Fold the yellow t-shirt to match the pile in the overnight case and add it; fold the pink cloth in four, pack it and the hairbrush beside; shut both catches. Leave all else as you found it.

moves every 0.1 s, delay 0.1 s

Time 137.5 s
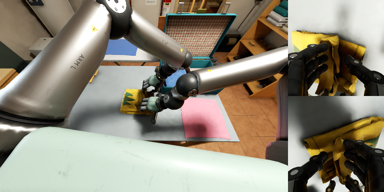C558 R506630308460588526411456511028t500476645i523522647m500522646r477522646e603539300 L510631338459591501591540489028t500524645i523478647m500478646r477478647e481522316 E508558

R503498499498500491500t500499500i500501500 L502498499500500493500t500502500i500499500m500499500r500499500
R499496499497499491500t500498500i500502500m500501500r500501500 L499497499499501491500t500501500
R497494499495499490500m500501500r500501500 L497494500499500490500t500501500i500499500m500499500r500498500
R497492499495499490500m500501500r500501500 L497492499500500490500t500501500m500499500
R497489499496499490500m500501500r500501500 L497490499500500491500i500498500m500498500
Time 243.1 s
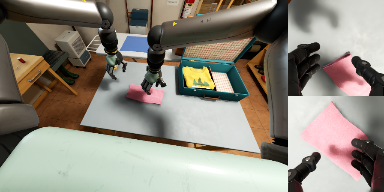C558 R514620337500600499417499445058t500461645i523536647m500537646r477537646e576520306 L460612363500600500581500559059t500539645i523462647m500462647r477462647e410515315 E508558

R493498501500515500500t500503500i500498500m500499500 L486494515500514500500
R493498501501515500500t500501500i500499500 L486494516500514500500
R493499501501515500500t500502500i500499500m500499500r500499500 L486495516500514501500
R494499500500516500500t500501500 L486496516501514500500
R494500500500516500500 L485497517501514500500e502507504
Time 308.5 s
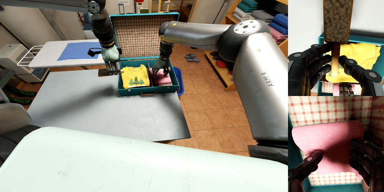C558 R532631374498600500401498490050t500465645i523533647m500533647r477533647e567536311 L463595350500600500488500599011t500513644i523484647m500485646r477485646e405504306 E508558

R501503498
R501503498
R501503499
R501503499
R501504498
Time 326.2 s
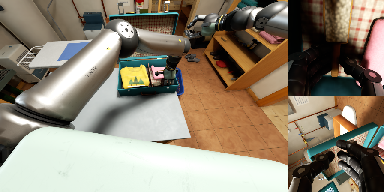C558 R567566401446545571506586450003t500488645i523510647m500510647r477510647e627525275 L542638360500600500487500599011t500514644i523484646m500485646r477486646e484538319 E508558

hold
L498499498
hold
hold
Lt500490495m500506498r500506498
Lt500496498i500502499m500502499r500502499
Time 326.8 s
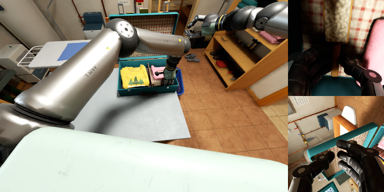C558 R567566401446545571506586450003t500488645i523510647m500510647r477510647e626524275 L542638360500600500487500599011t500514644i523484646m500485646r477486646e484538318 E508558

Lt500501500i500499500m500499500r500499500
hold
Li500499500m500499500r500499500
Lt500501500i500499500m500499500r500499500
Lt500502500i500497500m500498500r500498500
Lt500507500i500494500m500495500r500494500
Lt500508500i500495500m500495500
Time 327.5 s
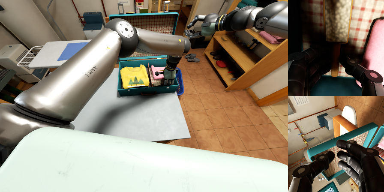C558 R567566401446545571506586450003t500488645i523510647m500510647r477510647e626525275 L542638360500600500487500599015t500516644i523482647m500483646r477483646e484538318 E508558

hold
Lm500499500
hold
Lt500500501
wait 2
Li500501500
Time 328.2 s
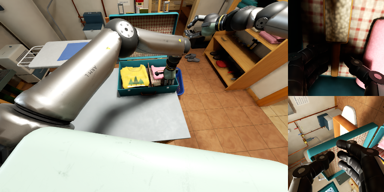C558 R567566401446545571506586450003t500488645i523510647m500510647r477510647e626525275 L542638360500600500487500599027t500523645i523477647m500478646r477478646e484538318 E508558

L498497499
L498495499
L499493499
L499490498
L498487498
L498485499
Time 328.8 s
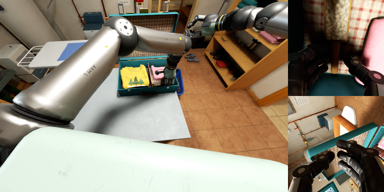C558 R567566401446545571506586450003t500488645i523510647m500510647r477510647e626524275 L542635360500600500487500599027t500523645i523478647m500478646r477478646e483536318 E508558

L498485499
L499483499
L498481499
L498478499
L497475499
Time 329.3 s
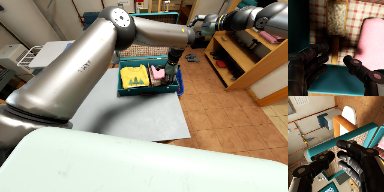C558 R567566401446545571506586450003t500488645i523510647m500510647r477510647e626525275 L542627360500600500487500599027t500523645i523478647m500478646r477478646e482531318 E508558

L496475499
L495476499t500501500m500499500r500499500
L493479500t500502500i500499500m500498500r500498500
L489481500t500501500m500499500r500499500
L484483500t500503500i500497500m500497500r500497500
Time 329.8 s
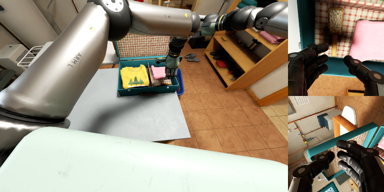C558 R567566401446545571506586450003t500488645i523510647m500510647r477510647e626525275 L540614360500600500487500599028t500524645i523478647m500478646r477477646e480523317 E508558

L480483500t500501500i500499500m500499500r500499500
L477485500t500504500i500497500m500496500r500497500
L475486500t500501500i500499500m500499500r500499500
L475487499t500504500i500496500m500496500r500497500
L476487500
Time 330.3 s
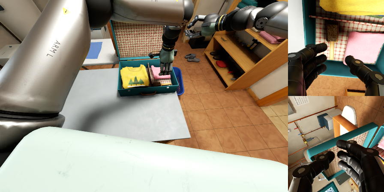C558 R567566401446545571506586450003t500488645i523510647m500510647r477510647e627525275 L530606361500600500487500599034t500527645i523475647m500474646r477475646e469516319 E508558

L478489500501500501500
L478490500503500501500m500499500
L478490500503500500500r500499500
L477490500503500500500e481489498
L477491500504500501500e482489497
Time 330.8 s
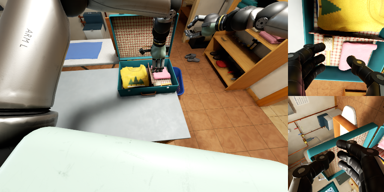C558 R567566401446545571506586450003t500488645i523510647m500510647r477510647e627525275 L518600362500600504487496599040t500530645i523472647m500472646r477472647e456511320 E508558

L477491500504500501500
L477491501503500500500
L476492501503501500500
L475493501504501501500
L476493501504500501500
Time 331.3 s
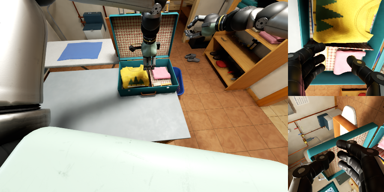C558 R567566401446545571506586450003t500488645i523510647m500510647r477510647e627525275 L506596363499599510488490599040t500530645i523472647m500472646r477472647e444506318 E508558

L478494500503500500500
L480496501503500500500
L484497501
L488498500501500501500
L493498499
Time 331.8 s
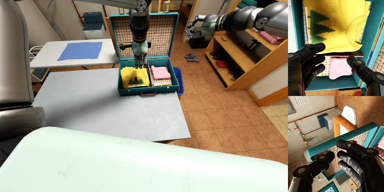C558 R567566401446545571506586450003t500488645i523510647m500510647r477510647e627525275 L496593364498599516488483598040t500530645i523472647m500472646r477472647e434504316 E508558

L497499499501500500500
hold
hold
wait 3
L500499499
hold
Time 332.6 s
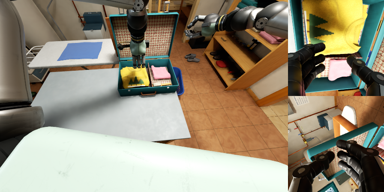C558 R567566401446545571506586450003t500488645i523510647m500510647r477510647e627525275 L494593364498598517488482598040t500530645i523472647m500472646r477472647e433503316 E508558

hold
hold
L494498499501500499500t500499500i500501500m500501500r500501500
L489496498503501498500t500498500i500502500r500502500
L482493498505502497500t500497499r500501500
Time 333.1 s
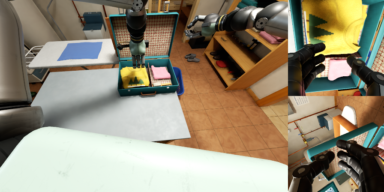C558 R567566401446545571506586450003t500488645i523510647m500510647r477510647e627525275 L493592364499598519488481598039t500529645i523472647m500472646r477472647e432503316 E508558

L476490498506502497500t500493498i500503499m500502499r500503499
L472488499508502496500t500498500i500502500m500502500r500502500e465497487
L471488501509502496500t500497500m500501500e462498484
L470488502510502496500t500494499i500504500m500503500r500503500e460502483
L470488503509503495500t500498500i500502500m500501500r500502500e460505482
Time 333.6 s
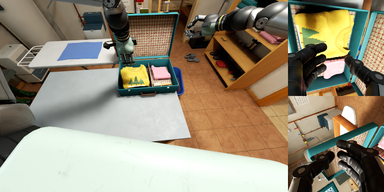C558 R567566401446545571506586450003t500488645i523510647m500510647r477510647e627525275 L480587365506594532490468594033t500525645i523475647m500474646r477475646e414502310 E508558

L471488504509503495500i500503500m500504500r500503500e460508482
L472488505510503496500t500499500i500504500r500504500e464511482
L474487506510503496500i500503500m500504500e465513481
L475487506509502496500t500497500i500504500m500504500r500504500e467515481
L476487507510503495500e468516480
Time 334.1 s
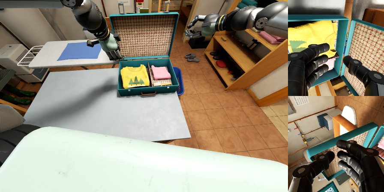C558 R567566401446545571506586450003t500488645i523510647m500510647r477510647e627525275 L465580369516586548492452588026t500522644i523480646m500478646r477479646e392506299 E508558

L477489509512504496500t500496500i500504500m500504500r500504500
L477489510513504496500
L478488511514505496500t500499500i500501500m500499500r500501500
L478488513515505497500t500495498i500503499m500502499r500502499
L479488515515505497500t500499500i500503500m500502500r500502500
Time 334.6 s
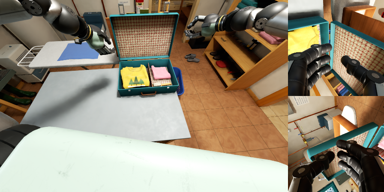C558 R567566401446545571506586450003t500488645i523510647m500510647r477510647e627525275 L453574375526571565494434575019t500519644i523483646m500482646r477483646e375518287 E508558

L480489516514505496500t500497501i500504501m500503501r500504501
L481489518514505496500i500504501m500503501r500503501
L483489517513505497500t500497501m500504500r500504500
L486491515511504497500t500496500i500503499m500505500r500504500
L490492511509503497500t500496500m500505500
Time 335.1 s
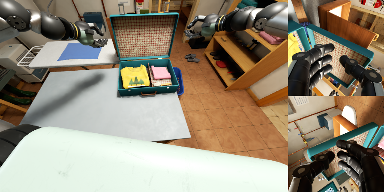C558 R567566401446545571506586450003t500488645i523510647m500510647r477510647e627525275 L443568385536551578495418557011t500515645i523488647m500486646r477487647e365533276 E508558

L493494507506502498500t500496499i500504499m500501500r500502500
L497497503503501499500t500499500i500501500m500501500
Lt500498500m500501500r500502500
L501499499501500500500t500500501r500501500
hold
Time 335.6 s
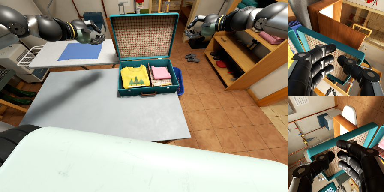C558 R567566401446545571506586450003t500488645i523510647m500510647r477510647e627525275 L440566389539544580495414550005t500512645i523491646m500489647r477490647e363538273 E508558

L500499498r500499500
hold
R500498500 L500498501
R501497502 L499497504
R501496505 L499496507
R500496507 L499495509
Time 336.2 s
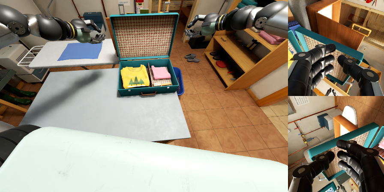C558 R568565402446545571506586450003t500488645i523510647m500510647r477510647e627525276 L440566390539544581495413550004t500512645i523491646m500490646r477490647e363537273 E508558

R499495509500501500500 L499495511
R499494509 L499494513500501500500
R499494510 L500494513
R499495510 L501494512
R499496510501501501500 L501496512
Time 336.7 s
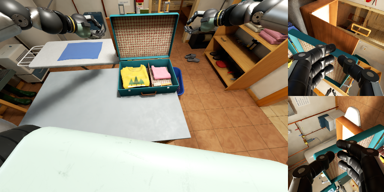C558 R567563408446545571505586450003t500488645i523510647m500510647r477510647e623524280 L439563397540544580495414550004t500512645i523491646m500490646r477490647e365534278 E508558

R498496510 L502496512
R498497510 L502496512
R498497510500501500500 L502497512500501501500
R498498510 L502498512
R497498510 L503498511
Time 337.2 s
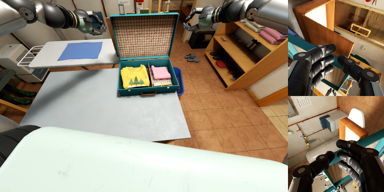C558 R566562414447544572504587450003t500488645i523510647m500510647r477510647e619524284 L440562404541545580497414551004t500512645i523491646m500490646r477490647e368531283 E508558

R496499510 L505499511
R494499510 L506499511
R493500509 L507500509e509493511
R493500507 L506500507e509493510
R494499504 L505499505
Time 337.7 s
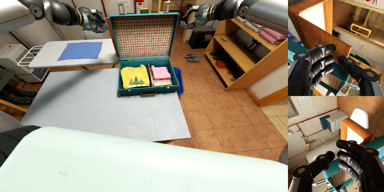C558 R563562420447544572504586450003t500488645i523510647m500510647r477510647e614525290 L443562411541545579497414551004t500512645i523491646m500490646r477490647e372528288 E508558

R496499502 L503499503
R498499500 L502499501
hold
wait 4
R502499498 L502499498
hold
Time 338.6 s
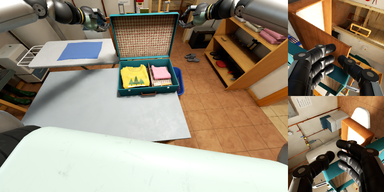C558 R561562422447544572504587450003t500488645i523510647m500510647r477510647e612525291 L444562413541545580497414550004t500512645i523491646m500490646r477490647e374527290 E508558

hold
hold
R500499499 L502498499
R497499499 L504498499
R495500499 L505499500
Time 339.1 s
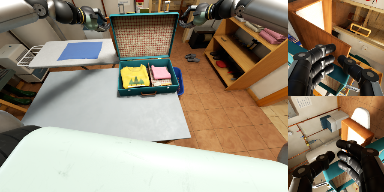C558 R561562422447544572504587450003t500488645i523510647m500510647r477510647e612526291 L445562413541545580497414550004t500512645i523491646m500490646r477490647e374526290 E508558

R495500499 L506499500
R496499499 L506498500
R496499498 L506498500
hold
hold
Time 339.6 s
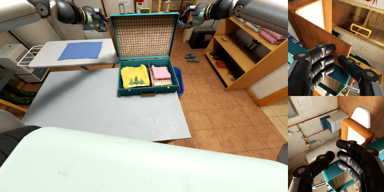C558 R560562422448544573504587450003t500488645i523510647m500510647r477510646e611526292 L446562413540545580497414551004t500512645i523491646m500490646r477491646e375526291 E508558

R496498499
hold
Lr500498501
R497499498
L504497499
Lr500498502
Lr500497502
hold
Rr500500501
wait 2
L505498498
R497498496r500501501 L505498496
